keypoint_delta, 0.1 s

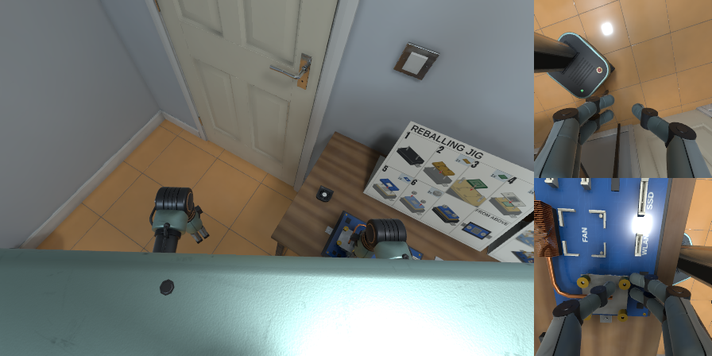R 283 825 139, 0 100 0, -44 0 -90, 18, tips 0 -18 145, 12 17 146, -12 17 147. L -224 790 200, -3 100 -3, -62 1 78, 24, tips 0 21 145, 12 -20 147, -12 -20 146. Base. Camera 872, 0 90 44, 100 0 0

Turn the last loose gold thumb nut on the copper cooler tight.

R500500500499500495502500503t500502500i500497500m500497500 L500500500497500503503500496t500500500i500500500m500500500
